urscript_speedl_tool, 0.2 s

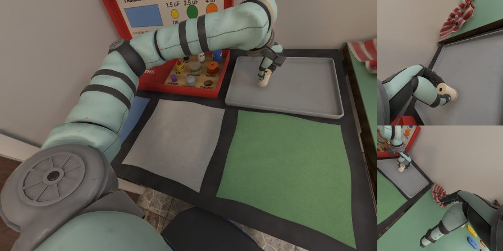R 354 112 51, 0 100 0, 34 0 94, 81, tips 13 -10 103, 18 89 104, 3 90 105. L 171 328 369, 0 100 0, -77 0 -64, 22, tips 13 -21 104, 18 -56 106, 3 -56 105. Base. Head 38 42. Camera 384, -17 83 54, 98 20 0

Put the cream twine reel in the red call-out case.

speedl(in_tool([0.000, 0.000, 0.000, 0.00, 0.00, 0.00]), a=5) # right
rq_move(0) # right
set_thumb([0.000, 0.000, 0.000]) # right
set_index([0.000, 0.000, 0.000]) # right
set_middle([0.000, 0.000, 0.000]) # right
speedl(in_tool([-0.012, 0.011, -0.113, 0.00, 0.00, 0.00]), a=5) # left
rq_move(232) # left
set_thumb([0.000, 0.000, 0.000]) # left
set_index([0.000, 0.000, 0.000]) # left
set_middle([0.000, 0.000, 0.000]) # left
set_base([0.000, 0.000, 0.00])
set_head([0.00, 0.00])
